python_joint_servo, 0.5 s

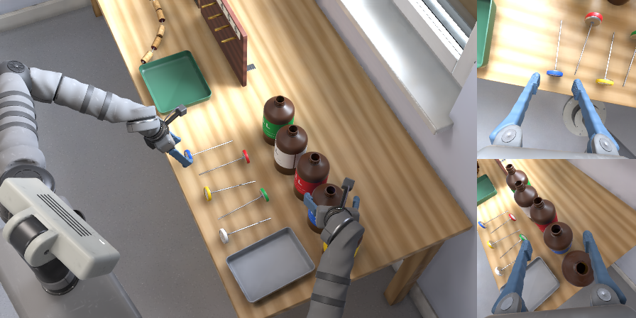R joints 48 23 -41 88 -148 81 -33, 682 -47 214, 44 53 -72, 77 -64 0, 113. L joints 70 76 -101 115 -140 56 -151, 479 392 79, 37 -6 -93, -16 -99 0, 72. Camera 59 -502 1641, 30 42 -86, 81 -58 0
right.servo_j([0.837, 0.401, -0.721, 1.539, -2.578, 1.407, -0.579])
right.gripper.move(0.113)
left.servo_j([1.223, 1.323, -1.763, 2.000, -2.442, 0.973, -2.635])
left.gripper.move(0.072)

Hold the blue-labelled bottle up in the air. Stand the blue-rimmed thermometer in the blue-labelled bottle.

right.servo_j([0.814, 0.342, -0.716, 1.448, -2.592, 1.349, -0.614])
left.servo_j([1.181, 1.268, -1.768, 1.923, -2.460, 0.924, -2.587])
